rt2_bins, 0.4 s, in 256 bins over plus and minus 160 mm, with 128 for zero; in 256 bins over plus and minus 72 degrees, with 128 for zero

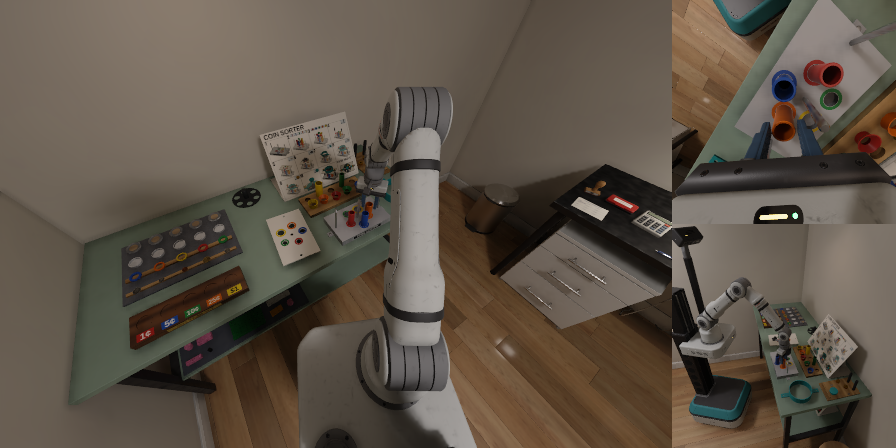R 618 -86 90, 0 -1 -100, 41 91 -1, 37. Base. Camera 0 139 748, 63 -9 -77, -14 -99 0

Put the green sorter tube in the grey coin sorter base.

0 143 133 154 127 127 133 169 128 128 128
